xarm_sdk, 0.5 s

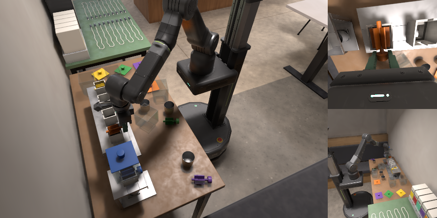R 618 300 190, 8 2 -100, -1 -100 -2, 28. Base. Camera 652 853 912, -24 -61 -76, -92 39 -1
arm.set_servo_cartesian([618.2, 299.7, 190.0, -179.0, -4.6, -0.4])
arm.set_gripper_position(219)
base.move(0.0, 0.0, 0.0)

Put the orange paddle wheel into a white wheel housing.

arm.set_servo_cartesian([618.0, 299.4, 177.0, -179.0, -4.6, -0.4])
arm.set_gripper_position(134)
base.move(-0.1, 0.2, 0.0)
